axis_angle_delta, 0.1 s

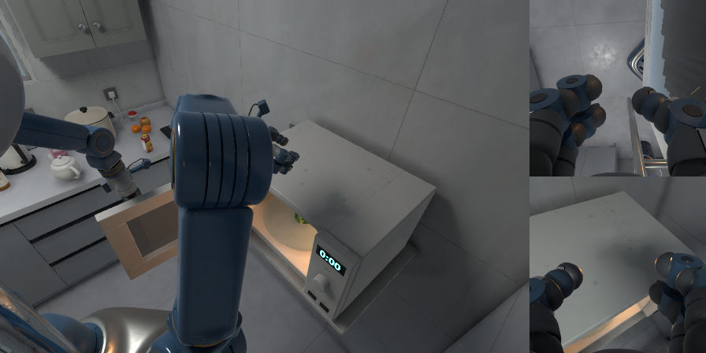R 417 -288 1489, 19 -88 -44, -98 -21 0, 59, tips 0 -42 116, 15 40 118, -15 41 118. L 424 132 1282, 11 -12 -99, -71 -70 0, 23, tips 0 24 116, 15 -22 117, -15 -22 117. Camera -121 -284 1866, 76 5 -65, 8 -100 1

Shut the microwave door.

right position: 0.0 0.0 0.0; rotation: -0.27 -0.60 0.75 0.1; gripper: 6.0; thumb: 0.0 0.0 0.0; index: 0.0 0.0 0.0; middle: 0.0 0.0 0.0
left position: -3.6 -2.9 0.2; rotation: -0.22 -0.19 -0.96 6.8; gripper: 2.4; thumb: 0.0 0.0 0.0; index: 0.0 0.0 0.0; middle: 0.0 0.0 0.0
